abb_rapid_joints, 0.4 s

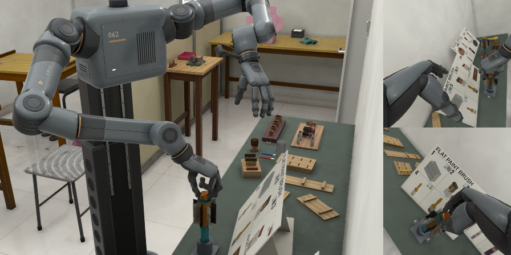R joints 45 47 -76 109 36 -43 33, 507 -8 223, -1 0 -100, 64 77 0, 20, tips 16 28 123, 25 64 124, 6 64 125, -14 43 57. L joints 61 100 -65 126 -99 43 -137, 472 192 434, -3 -16 -99, -98 18 0, 96, tips 17 13 122, 29 -106 123, 6 -107 125, -18 -107 121. Torso joints 868. Base. Camera 1329 -672 885, -73 55 -39, 61 80 -1
T_ROB_R: MoveAbsJ [44.6,47.3,-75.6,109.0,36.2,-42.5,32.7], vmax, fine, tool0;
T_ROB_R: g_MoveTo 19.6;
T_ROB_R: Set_thumb [16.2,28.0,123.3];
T_ROB_R: Set_index [25.0,63.9,124.3];
T_ROB_R: Set_middle [5.6,64.4,124.6];
T_ROB_R: Set_ring [-13.5,42.6,56.6];
T_ROB_L: MoveAbsJ [61.2,100.4,-64.6,126.4,-98.8,42.5,-137.1], vmax, fine, tool0;
T_ROB_L: g_MoveTo 96.0;
T_ROB_L: Set_thumb [16.9,12.6,122.0];
T_ROB_L: Set_index [29.1,-106.0,123.5];
T_ROB_L: Set_middle [5.6,-106.9,124.6];
T_ROB_L: Set_ring [-18.0,-107.0,121.0];
Set_torso [868.5];
Set_base [0.0,0.0,0.0];

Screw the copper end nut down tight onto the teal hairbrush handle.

T_ROB_R: MoveAbsJ [31.7,31.1,-67.8,105.7,4.2,-76.9,77.5], vmax, fine, tool0;
T_ROB_R: g_MoveTo 5.1;
T_ROB_R: Set_thumb [17.0,39.2,120.3];
T_ROB_R: Set_index [25.1,58.4,122.9];
T_ROB_R: Set_middle [5.6,58.1,122.3];
T_ROB_R: Set_ring [-13.3,41.9,57.2];
T_ROB_L: MoveAbsJ [61.1,100.2,-64.7,126.2,-99.0,42.6,-137.0], vmax, fine, tool0;
